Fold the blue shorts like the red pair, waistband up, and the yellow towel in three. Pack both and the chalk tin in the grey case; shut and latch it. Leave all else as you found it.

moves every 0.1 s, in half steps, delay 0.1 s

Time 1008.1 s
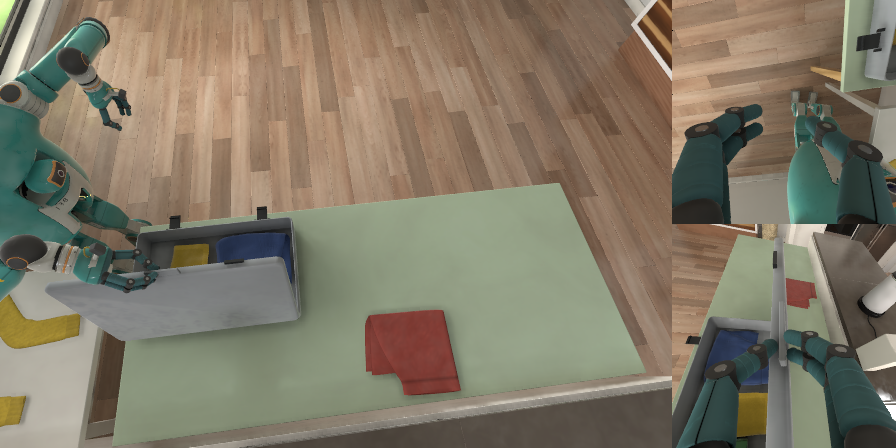C565 R387693304581559498513479403007t500484646i512508646m488509646e280692279 L315723448499600500491500400047t500533646i512468647m488468647e293691515

R499504520496500498500
R498508534493498498500
R498510542489496499500
R496514552486496499500
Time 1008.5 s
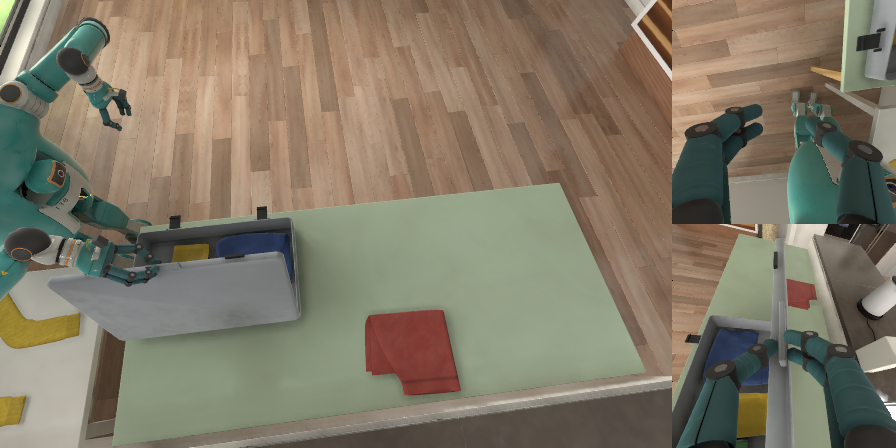C565 R387694310581558496514475404007t500485646i512508646m488509646e280693279 L315723448499600500491500400047t500533646i512468647m488468647e293691515

R495516558484496501500
R494520562484496501500
R494522562483496499500e519496518
R495524561483496499500e519496521
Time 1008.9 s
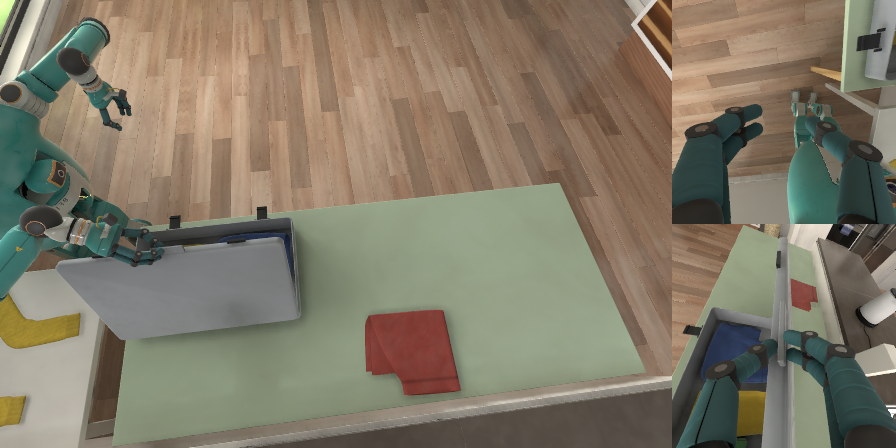C565 R385698322581558492516464408007t500485646i512507645m488509646e284693283 L315723448499600500491500400047t500533646i512468647m488468647e293691515

R494526559483496499500e523500523
R494528556484496501500t500521490i500493498m500489496e524502524
R492530558484496501500i500493497m500488495e525506528
R495532555484498501500e524506530
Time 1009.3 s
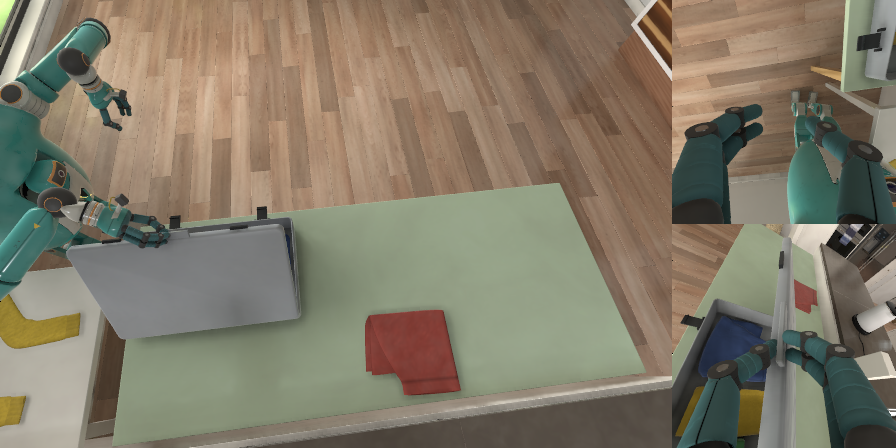C565 R384705335582556487519453414003t500488645i512507645m488508646e289693288 L315723448499600500491500400047t500533646i512468647m488468647e294692515

R494534553484496501500e525506531
R493538555484496501500e528508531
R494538553484496501500e526508533
R494538551486496502500e525510534
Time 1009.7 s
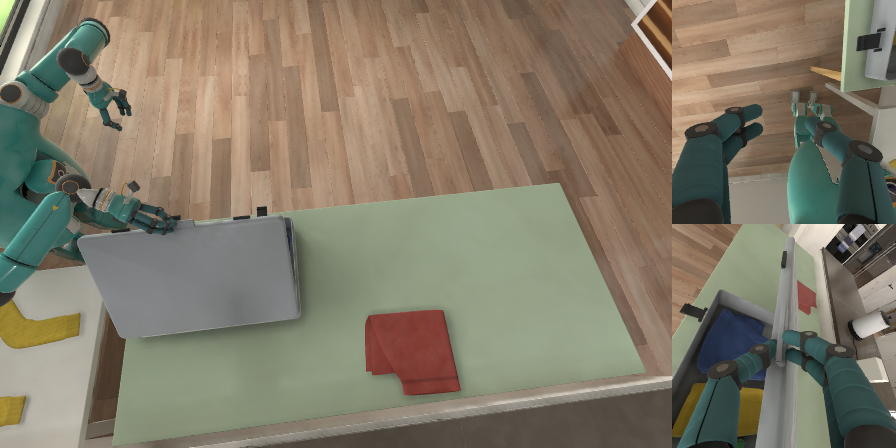C565 R382713346582555482521443421003t500488645i512506645m488508646e294694294 L315723448499600500491500400047t500533646i512468647m488468647e294691515

R494538548486496502500e523510535
R495538542487498501500e521510535
R495532537489498499500
R497524527492498500500
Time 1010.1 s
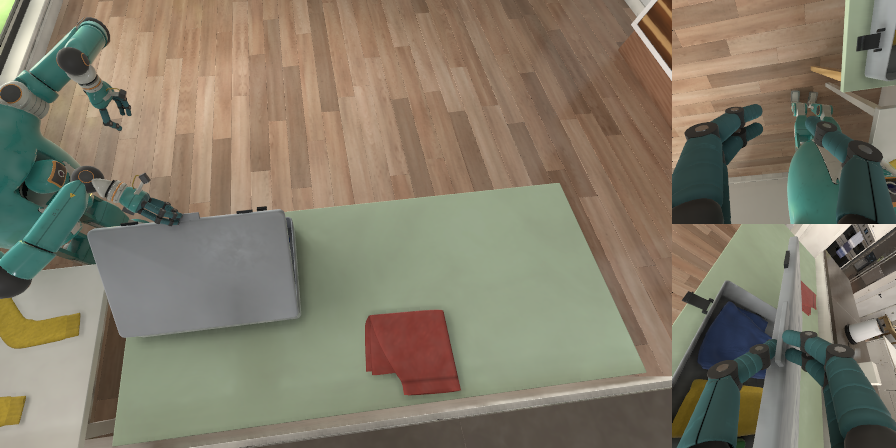C565 R381721356582553478522435428003t500487645i512506645m488508646e299697302 L315723448499600500491500400047t500533646i512468647m488468647e294691515

R496518520494498502500
R498506510
hold
Ri500494498
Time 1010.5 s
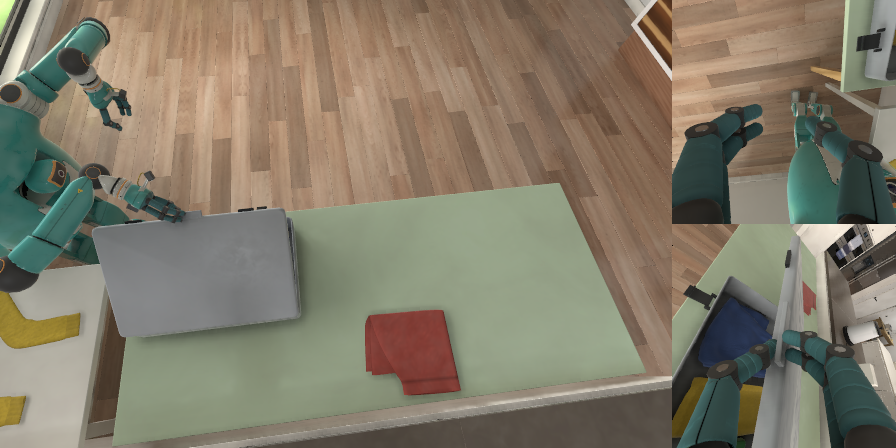C565 R381724359582553476523432431003t500487645i512506645m488508646e301698306 L315723448499600500491500400047t500533646i512468647m488468647e293691515

hold
R498498504
R498504507499498499500
R496514514496496498500
R496524522493496501500
R496532528490498501500
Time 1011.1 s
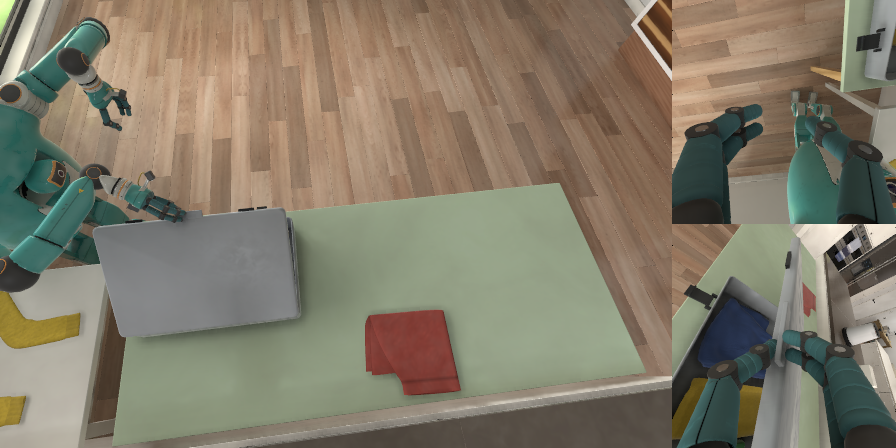C565 R381726360582551476524431432003t500487645i512507645m488508646e302699306 L315723448499600500491500400047t500533646i512468647m488468647e293691515

R495542534486498499500
R495548537483498499500e517516541
R495552537484500501500e517518544
R495552534484500501500e516522545
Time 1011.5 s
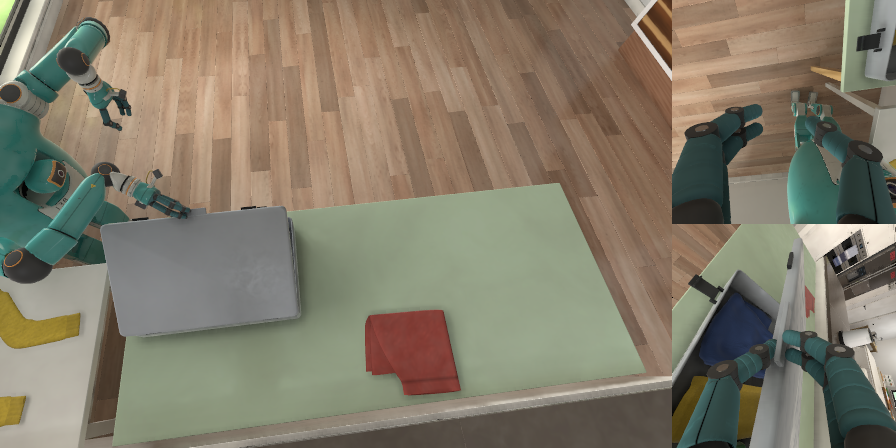C565 R380735367583549472525424440003t500487646i512506645m488508645e305702314 L315723448499600500491500400047t500533646i512468647m488468647e293691515

R494554532483498499500e514526543
R495554531483498499500e512526543
R494556529484498501500e510528545
R494556527484498501500e507530544
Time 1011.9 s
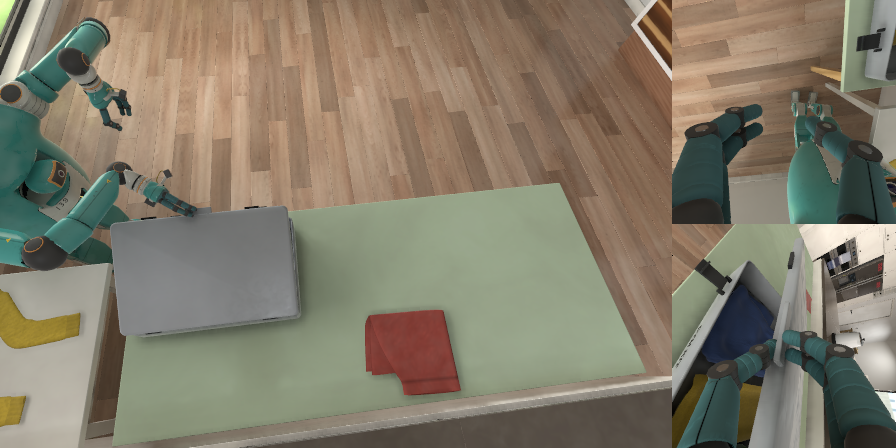C565 R379747373583544466524417451003t500487646i512506645m488508645e308708323 L315723448499600500491500400047t500533646i512468647m488468647e294691515

R496558525484498501500e505532544
R496558525483500502500e505534544
R496558522483500502500e503534543
R496562520484498501500t500519490i500495499e500536543
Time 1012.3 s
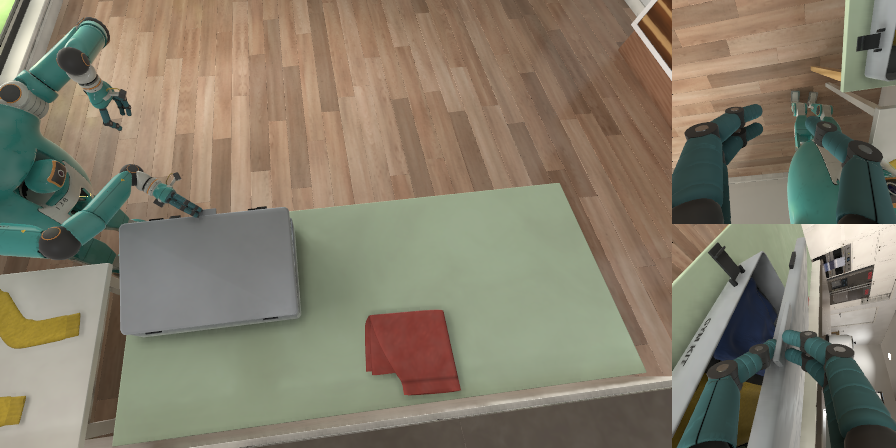C565 R379759378583540461524411462003t500487646i512506645m488508645e310715333 L315723448499600500491500400047t500533646i512468647m488468647e293691515

R496552517486498499500
R496548514487498501500
R497544511489498502500
R498536510490500501500
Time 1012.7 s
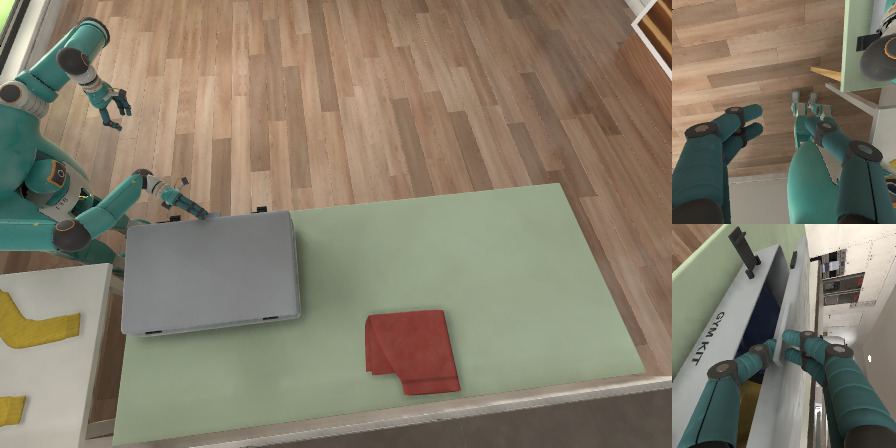C565 R379772381583535457525407473003t500487646i512506646m488508645e309722341 L315723448499600500491500400047t500533646i512468647m488468647e293691515

R497528508493500501500
R498520507496498501500
hold
R498502504
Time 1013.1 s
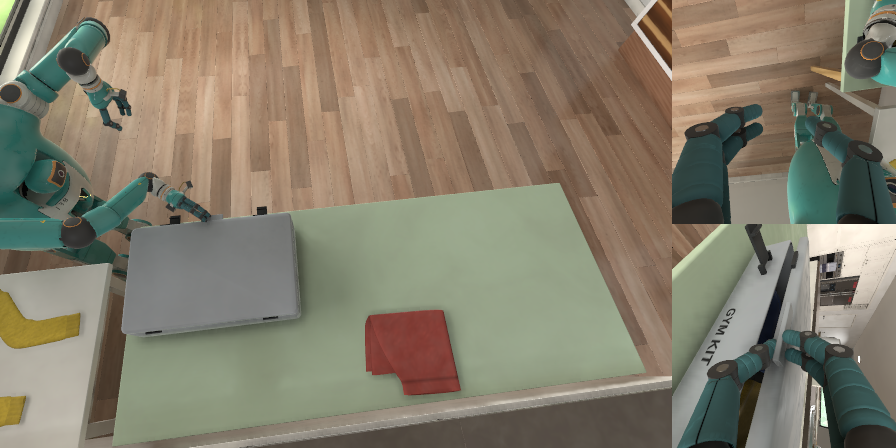C565 R378778382583532455525405479003t500487646i512506646m488508645e308727345 L315723448499600500491500400047t500533646i512468647m488468647e293691515

hold
hold
R498502504501500501500
R498504504500502503500
R497508505t500520489m500489496
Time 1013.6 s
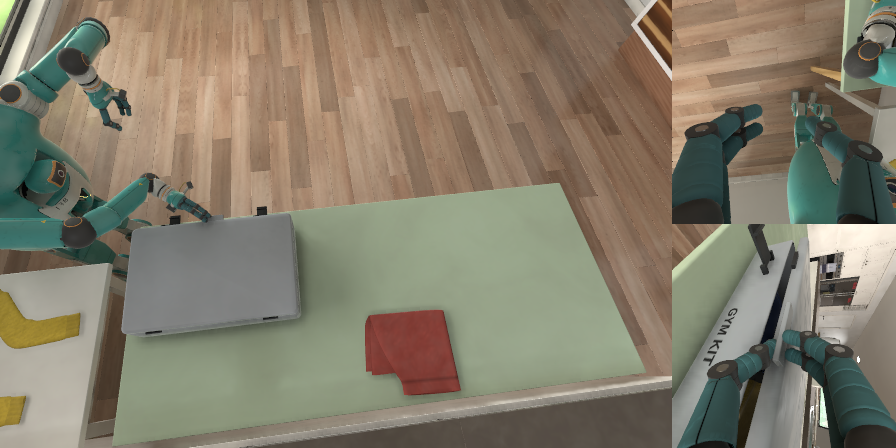C565 R378779382583532454525405480003t500487646i512506646m488508645e308728345 L315723448499600500491500400047t500533646i512468647m488468647e293691515

R497510505499500501500
R498510504
R498508504499500501500
R497508505499500501500
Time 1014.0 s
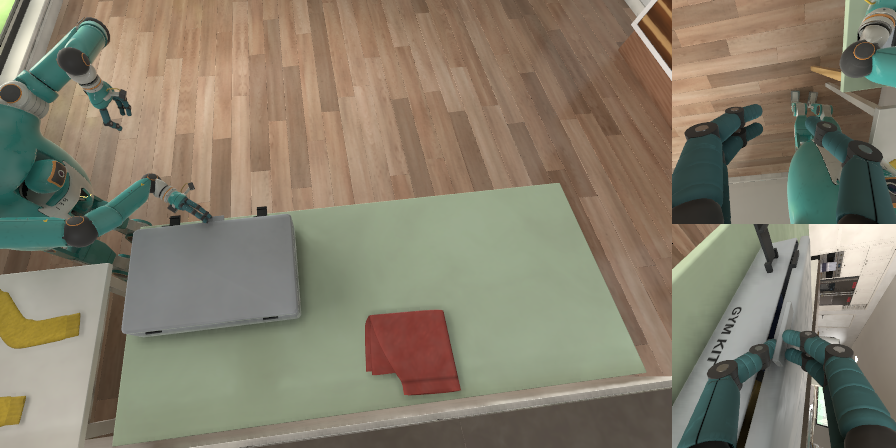C565 R378781382583531453525405481003t500487646i512506646m488508646e307729347 L315723448499600500491500400047t500533646i512468647m488468647e293691515

R497508505499500501500
R498508504499498501500e500500508
R498508504499498501500e500498508
R498506504e501502507
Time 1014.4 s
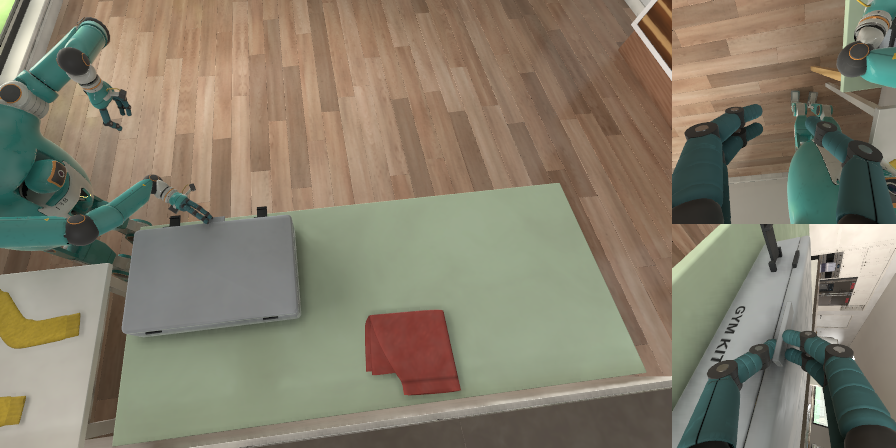C565 R378783382583530453525405484003t500487646i512506646m488508646e307730349 L315723448499600500491500400047t500533646i512468647m488468647e293691515

R498506504
R498508504500500503500
R500498503501500501500
R500498503501500501500
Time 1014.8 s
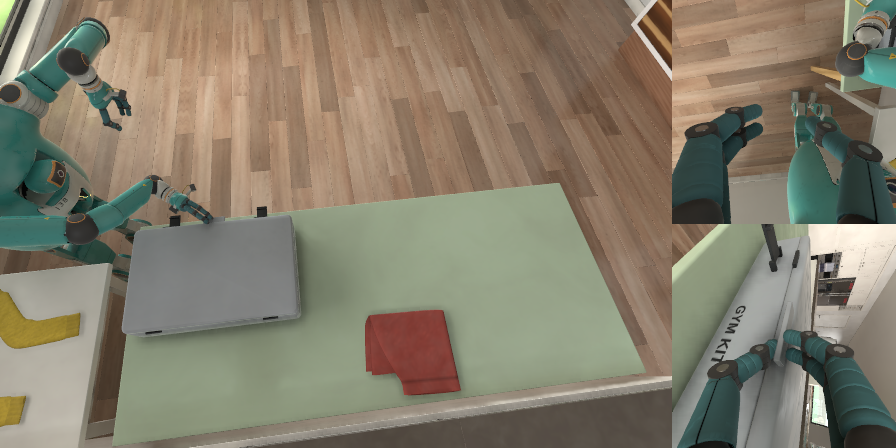C565 R378784383583529452525404485003t500488645i512507646m488509646e307731350 L315723448499600500491500400047t500533646i512468647m488468647e293691515

hold
hold
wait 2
R500500500500500500500
hold
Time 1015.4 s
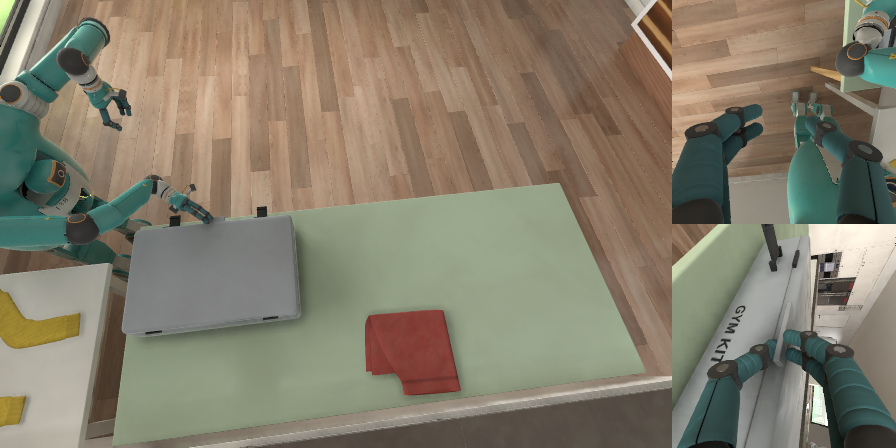C565 R378783383583529452525404485003t500488645i512507646m488509646e307731350 L315723448499600500491500400047t500533646i512468647m488468647e293691515

hold
hold
R500498500500500500500
hold
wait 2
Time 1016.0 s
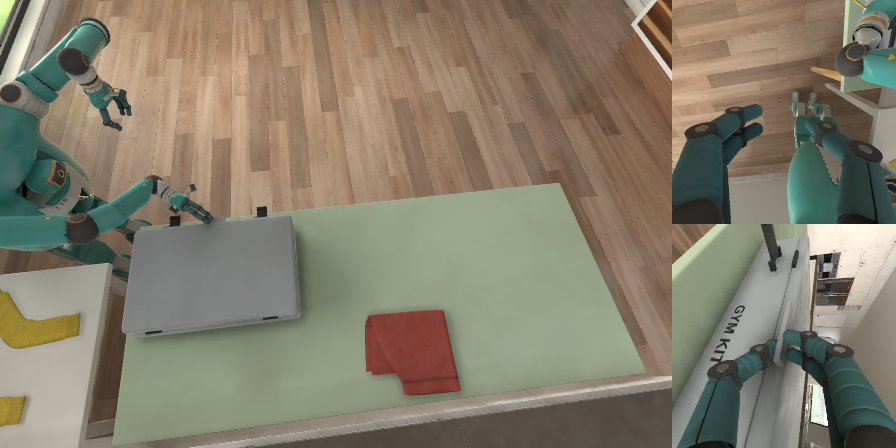C565 R378783382583528452524404485004t500487645i512507646m488508646e307731350 L315723448499600500491500400047t500533646i512468647m488468647e293691515

R500500500t500515492i500496499m500492497
Rt500505498i500499500m500497499
Rt500499500i500501500m500501500
Rt500498500i500502500m500502500
Rt500498499i500504500m500504500
Rt500497499i500505500m500505500
Rt500493499i500511500m500510500
Rt500495500 L500500500
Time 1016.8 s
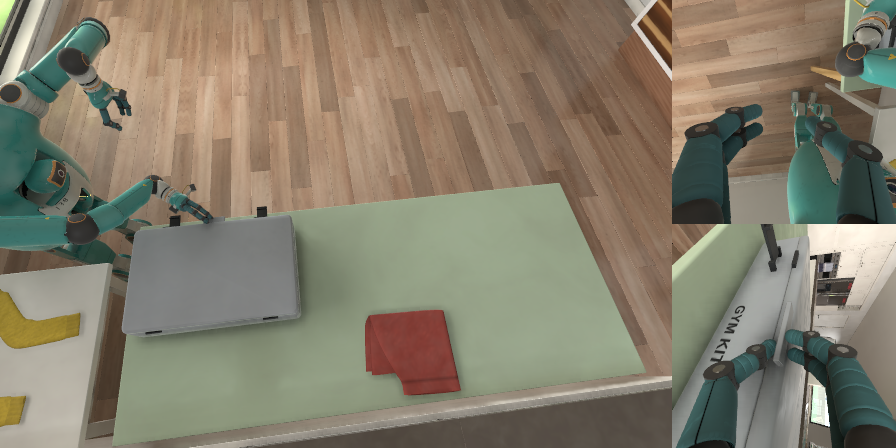C565 R378783383583528452524404485010t500484645i512510646m488512646e307731350 L315723449499600500491500400047t500533646i512468647m488468647e293691515

Rm500506501
hold
hold
hold
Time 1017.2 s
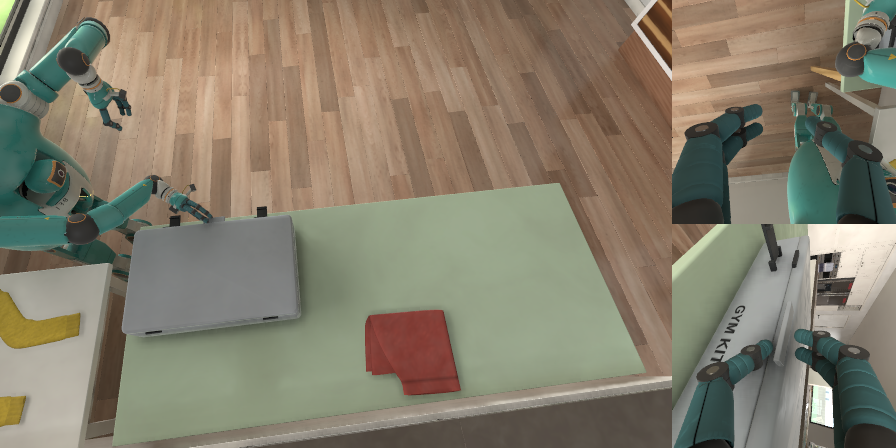C565 R378784382583529452524404485024t500479645i512520646m488520647e307731350 L315723448499600500491500400047t500533646i512468647m488468647e293691515

R493498507501500501500t500499500i500501500m500501500
R484494515503500503500t500498500i500503500m500502500
R477492523
R472490525t500497500i500503500m500503500
R469486525
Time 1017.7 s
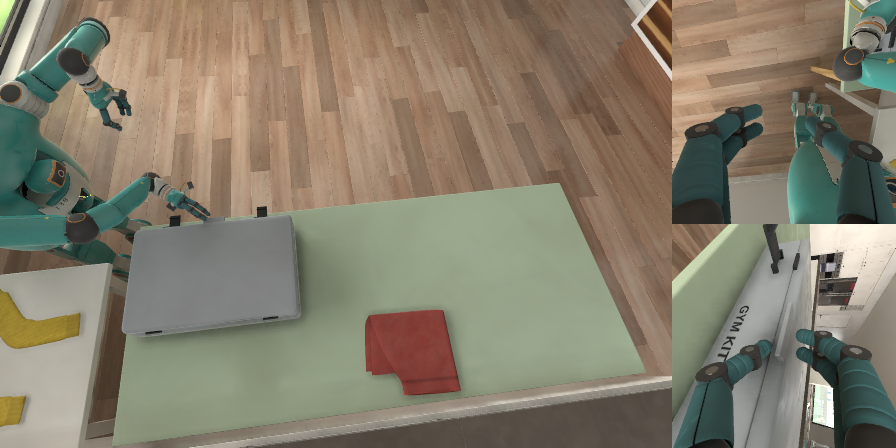C565 R375783385583530452526405484027t500477645i512522646m488522647e307730350 L315723448499600500491500400047t500533646i512468647m488468647e293691515

R467482526t500497500i500502500m500503500
R469480528
R469478528501500501500t500498500i500502500m500502500e500486518
R473478527
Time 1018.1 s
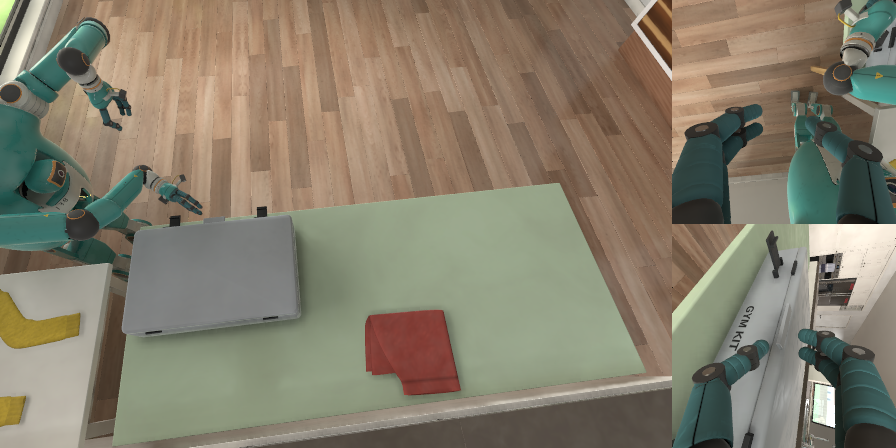C565 R368779391583530453526405484033t500474645i512524646m488524647e307729353 L315723448499600500491500400047t500533646i512468647m488468647e293691515

R477478523i500502500m500501500
R481482517
R487484512
R494492505
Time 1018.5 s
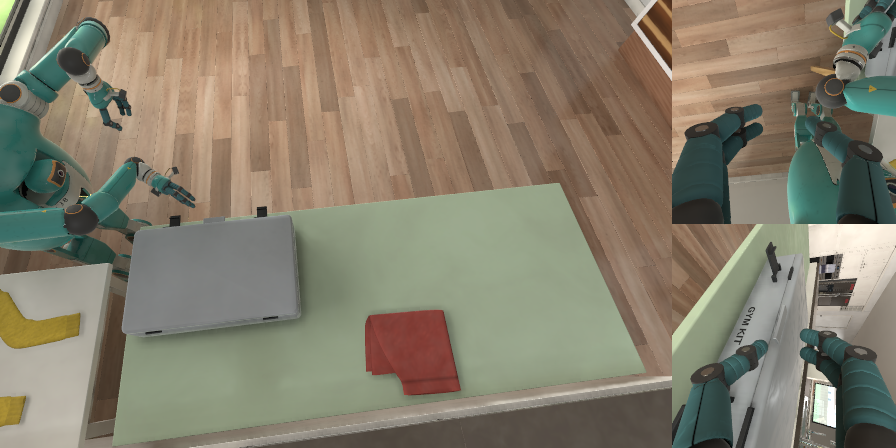C565 R363774396583531453526405483035t500473645i512526646m488526647e307727356 L315723449499600500491500400047t500533646i512468647m488468647e293691515

hold
hold
R489492497500496503500t500498500i500501500m500502500 L506504498t500502500i500498500m500498500
R476484492501490507500t500496500i500503500m500504500 L513510494t500504500i500496500m500496500e503496497
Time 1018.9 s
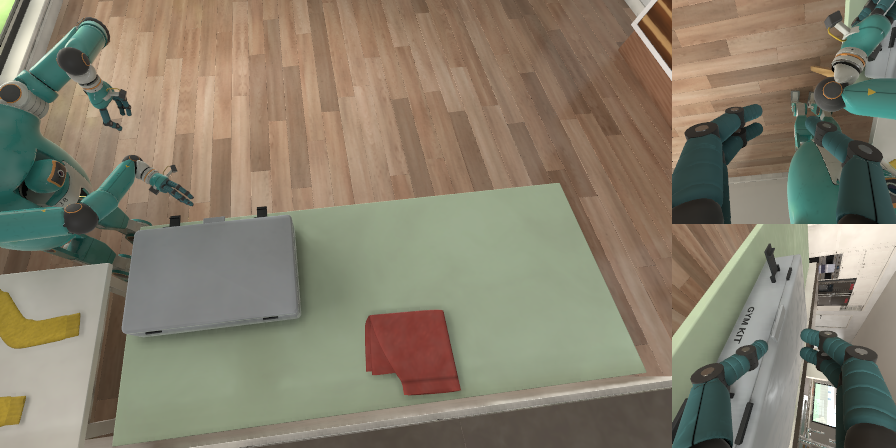C565 R362773397582531453526405483036t500473645i512526646m488526647e307726356 L315723448499600500491500400047t500533646i512468647m488468647e293691515

R467476484504486510500 L518516490e503490495
R460470479503482513500t500496500i500504500m500504500 L522518489t500503500i500497500m500497500e505490493
R453462477503478516500t500497500i500504500m500503500 L526520485t500504500i500496500m500496500e511498488
R446460476503476516500t500496500i500504500m500504500 L529524485t500504500i500496500m500496500
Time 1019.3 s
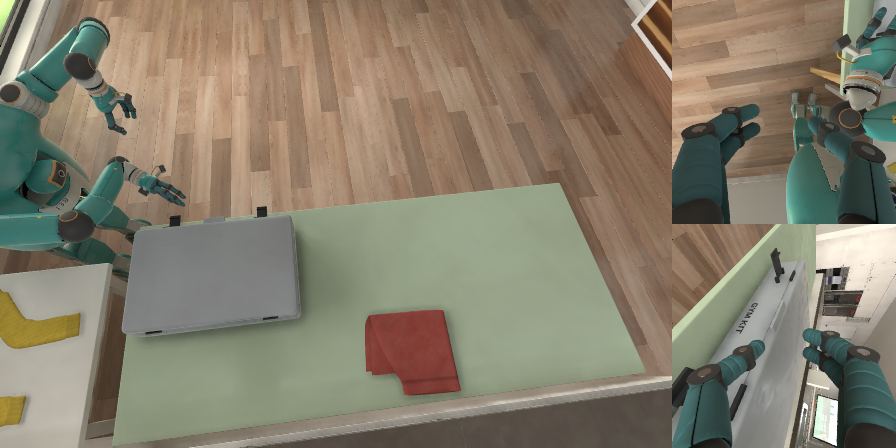C565 R355768394585538462535407485043t500469645i512529646m488529647e309721346 L319726447499600500491500400054t500536646i512465647m488465647e294690514

R445458474505476517500t500496500i500505500m500504500e500454431 L529526485t500506500i500494500m500494500
R446464476505476517500t500496500m500504500e499448436 L529528485t500503500i500496500m500496500
R452464479503478516500t500496500i500504500m500504500e495448443 L526522485t500505500i500494500m500494500
R456466480503480516500t500496500i500504500m500504500 L523520487500498497500i500496500m500496500
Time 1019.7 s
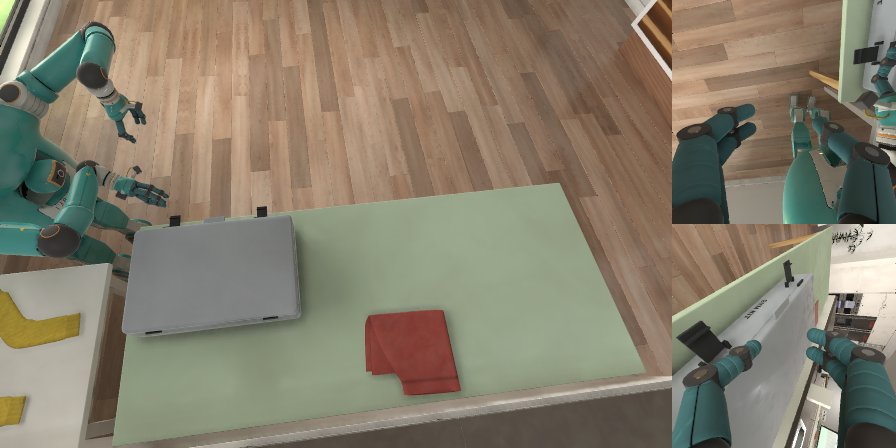C565 R343760389585549480548413490051t500465645i512534646m488534647e310711331 L325732443499600500491500400064t500541646i512460647m488460647e299693510

R464470484502484511500 L520516490t500505500i500496500m500496500
R472482487502488509500 L515514492m500497500
R486492494 L507506496i500498500
Rm500501500
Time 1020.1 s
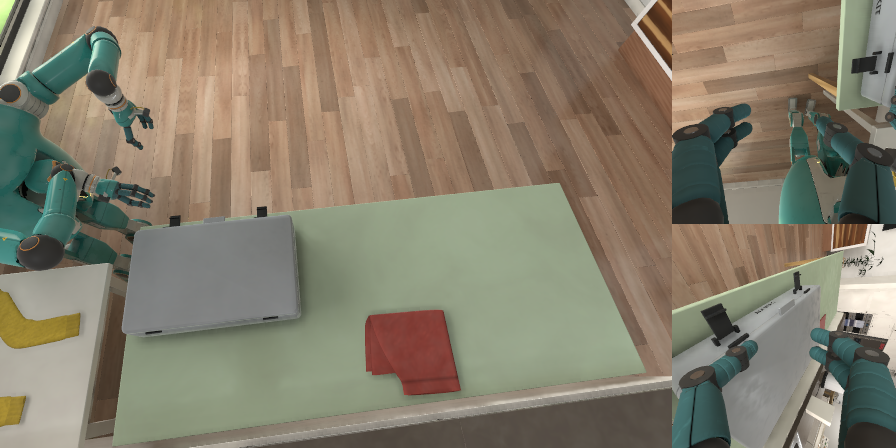C565 R335754385582557492556418495058t500462645i512537646m488537647e307704321 L330735441500600500492500400073t500546646i512456647m488456647e301695508

hold
hold
hold
B500503496
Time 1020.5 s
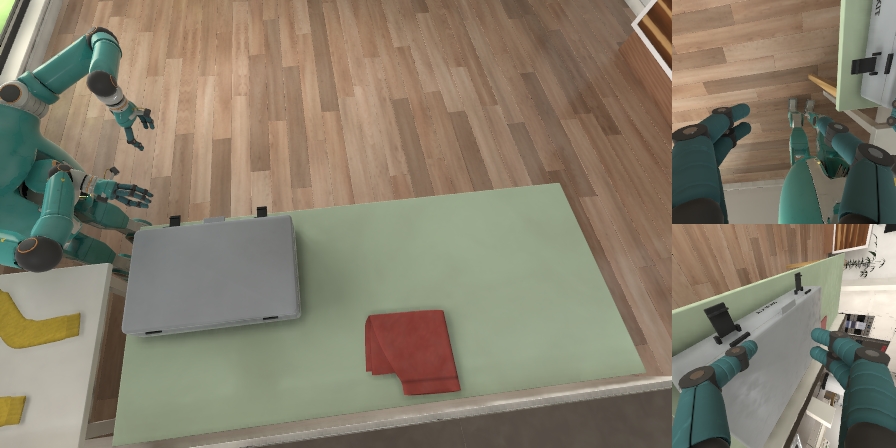C565 R335753385582557492557418495059t500461645i512537646m488537647e307704320 L330736441500600500492500400075t500547646i512455647m488455647e301695508

B499507489
B498513481
B498518474
R500498503 B498523467
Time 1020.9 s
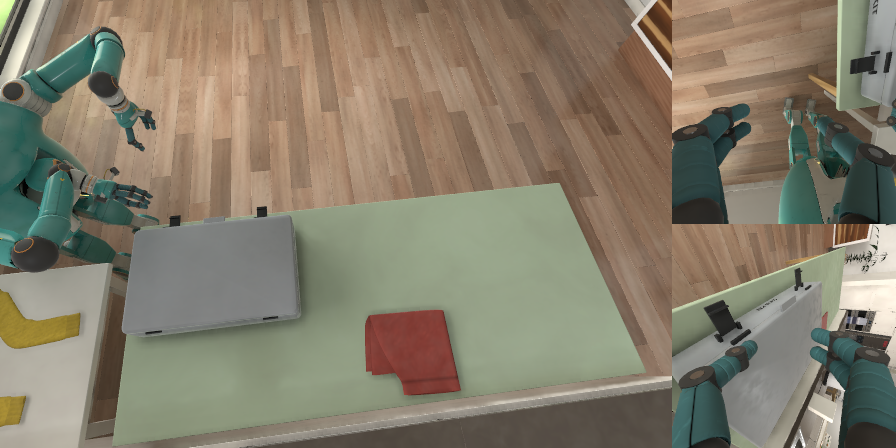C565 R334753385581557489557418493059t500461645i512537646m488538647e305704321 L331735440500600500487500401075t500547646i512455647m488455647e305695508

B498526460
B498530455
B498532451
B497534448
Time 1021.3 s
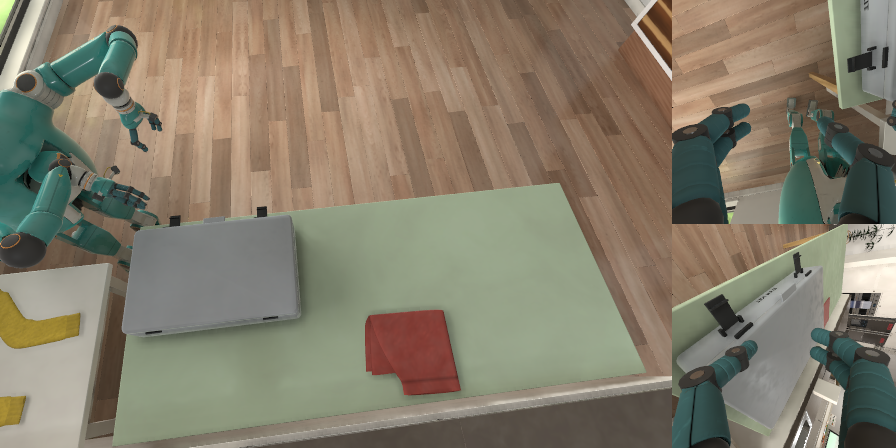C565 R332753383579557479555418486059t500461645i512537646m488538647e295704323 L336735439500600500475500403075t500547646i512455647m488455647e317695510

B497536446
B497537446
B498536446
B498535448
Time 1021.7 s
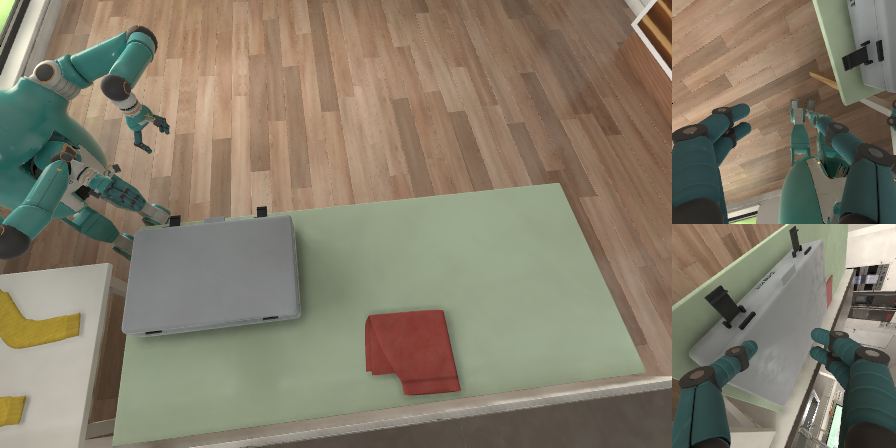C565 R328753383575557466552418477059t500461645i512537646m488538647e283704329 L342735436500600500459500409075t500547646i512455647m488455647e335695509

B497534450
B497531453
B498527458
B498524464
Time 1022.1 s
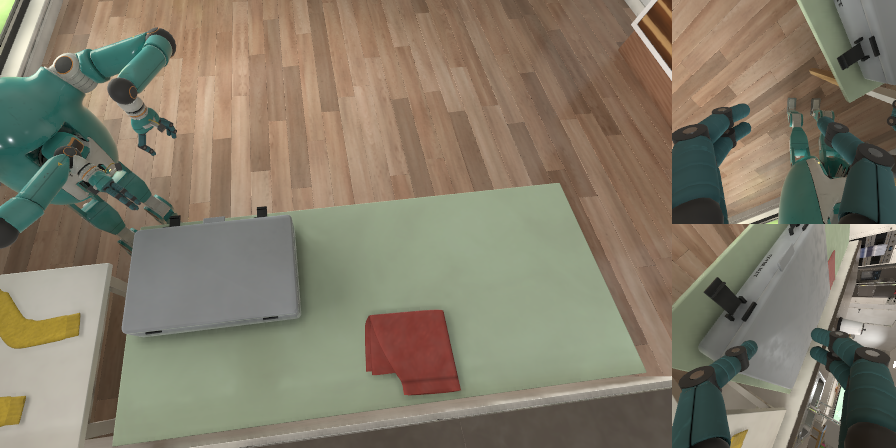C565 R325753382569557455548418469059t500461645i512537646m488538647e272704336 L347735433500600500446500416075t500547646i512455647m488455647e351695506

B498520471
B499515477
B499509485
B499504493
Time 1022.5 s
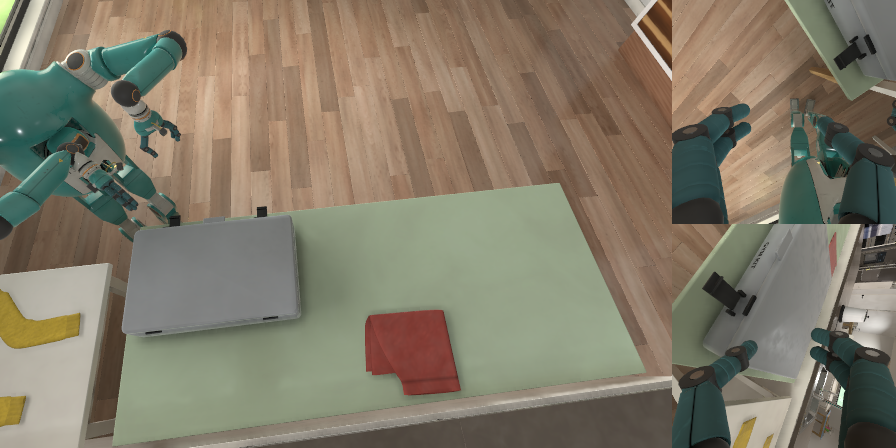C565 R324753382565557450545418466059t500461645i512537646m488538647e266704341 L350736431500600500439500420075t500547646i512455647m488455647e361695503

B500502497
B500503497
B500507493
B500510490
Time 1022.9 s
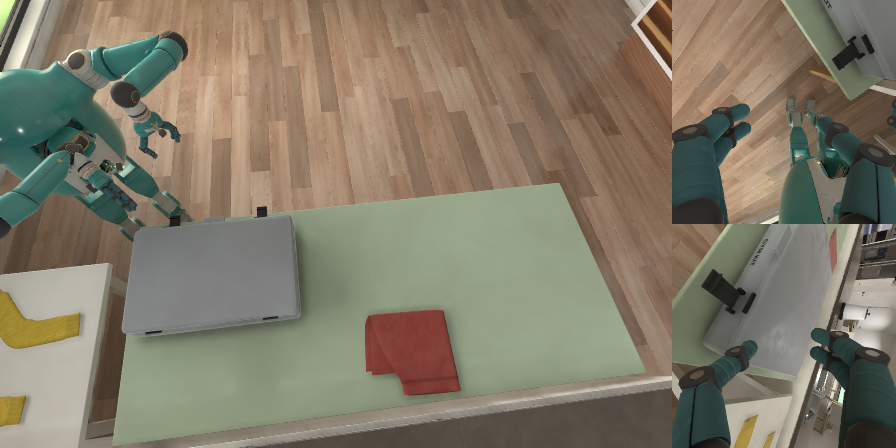C565 R323753381564557449545418465059t500461645i512537646m488538647e265704342 L350735430500600500438500421075t500547646i512455647m488455647e362695502

B500513486
B500516483
B500519480
B499522477
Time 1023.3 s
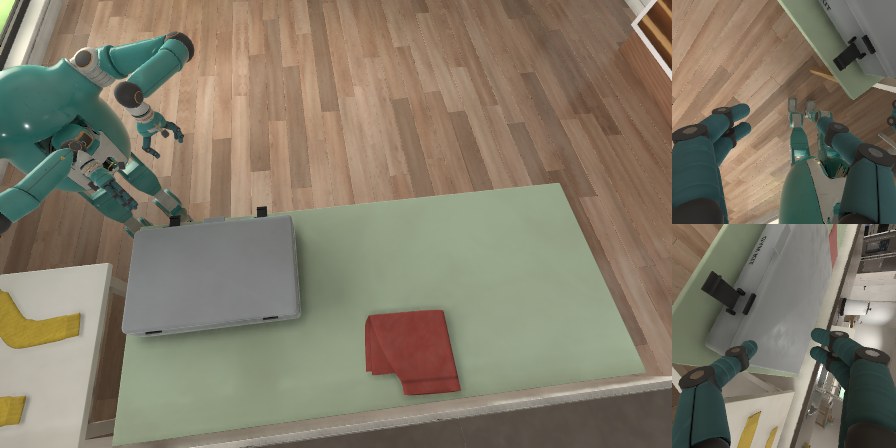C565 R324753382562557446543418463059t500461645i512537646m488538647e264704345 L353735430500600500435500424075t500547646i512455647m488455647e368695501

B499524474
B500526472
B500529469
B500531467
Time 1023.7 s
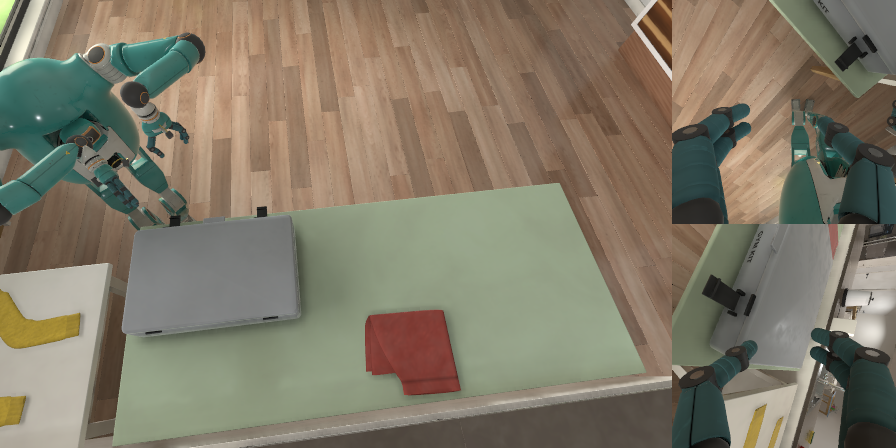C565 R325753385557557441540418459059t500461645i512537646m488538647e262704352 L357735430500600500429500430075t500547646i512455647m488455647e378695500

B500533465
B501534464
B501535462
B500536460
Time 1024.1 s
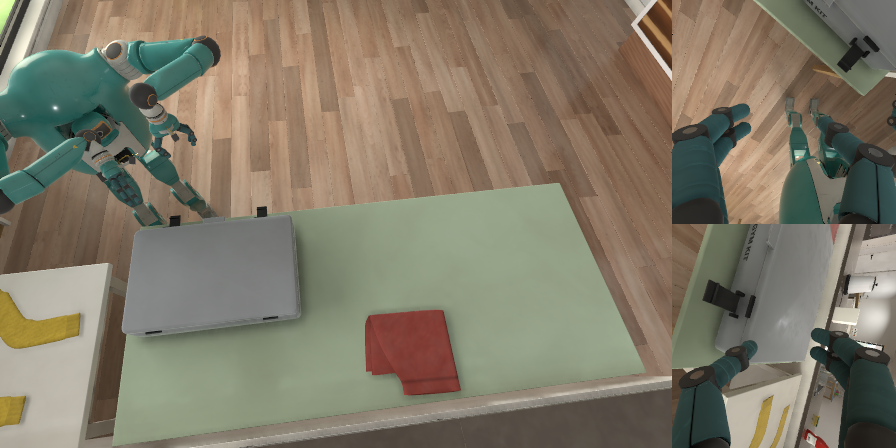C565 R326753387551557435535418455059t500461645i512537646m488538647e260704361 L364735429500600500422500438075t500547646i512455647m488455647e391695496

B500538459
B500539459
B501539458
B501539458
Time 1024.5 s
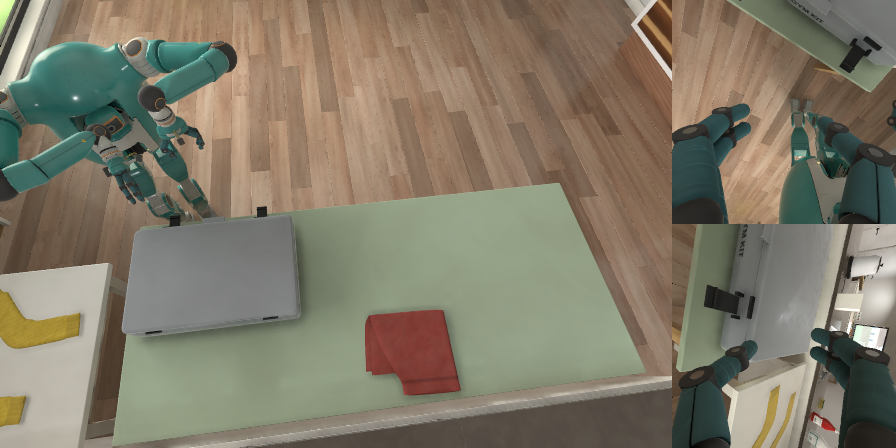C565 R328753390542557429529418451059t500461645i512537646m488538647e260704372 L370735426500600500414500448075t500547646i512455647m488455647e406695489

B500538459
B500538458
B500538459
B500538460
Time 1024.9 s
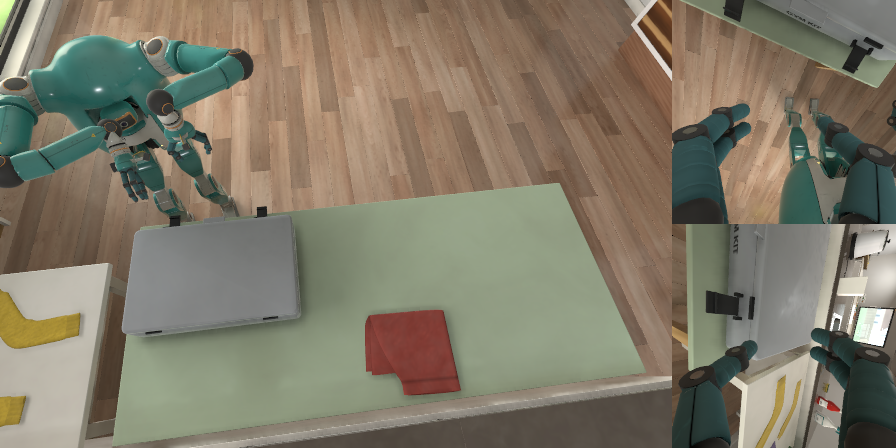C565 R331753392532557424523418448059t500461645i512537646m488538647e260704383 L377735423500600500408500460075t500547646i512455647m488455647e420695481

B501537461
B501535462
B500533465
B500531466
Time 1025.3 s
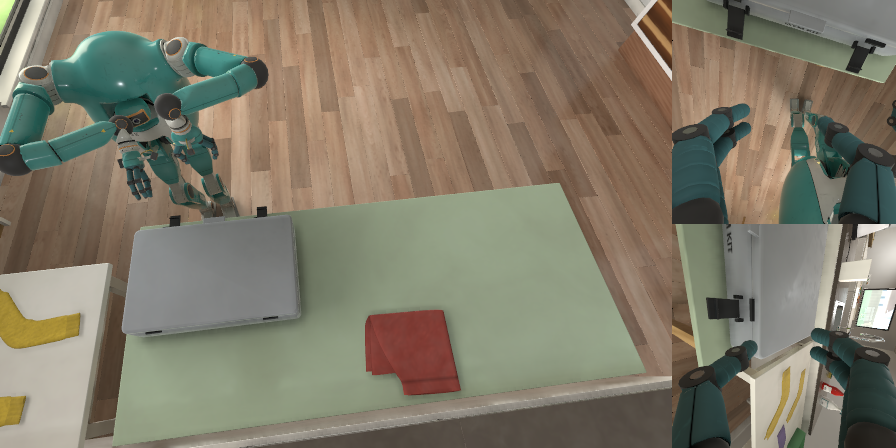C565 R334753394523557421517418445059t500461645i512537646m488538647e262704394 L383736419500600500404500471075t500547646i512455647m488455647e433695471

B500530468
B500528470
B500525473
B500522476
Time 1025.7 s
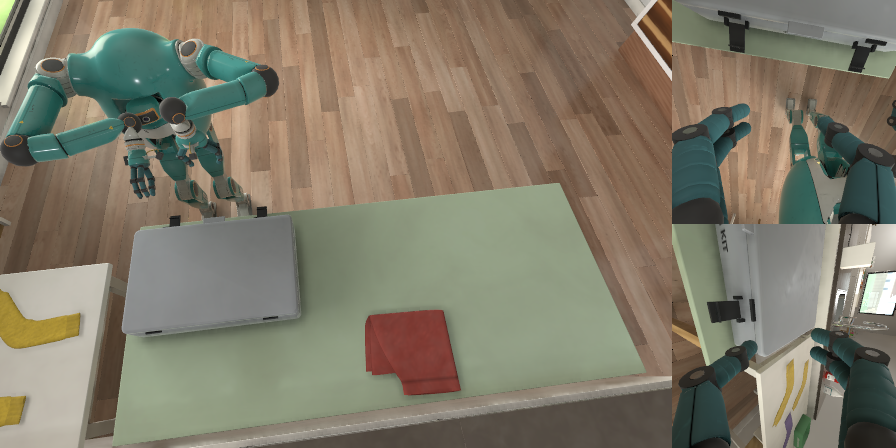C565 R336753395516557419511418444059t500461645i512537646m488538647e265704402 L387736415500600500402500480075t500547646i512455647m488455647e443695462

B500520478
B500518481
B500515484
B499511488
